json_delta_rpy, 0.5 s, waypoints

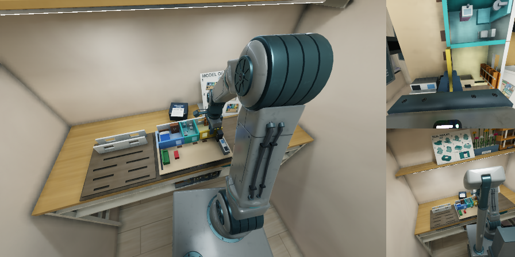R 442 7 95, 0 1 -100, 98 18 0, 8. Base. Camera 1 143 644, 65 -6 -76, -9 -100 0

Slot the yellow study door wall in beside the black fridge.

{"arm": {"position": {"x": 1.4, "y": 2.6, "z": -7.2}, "grip": 0.06}, "base": {"forward": 0.1, "left": 0.0, "turn_left": 0.0}}
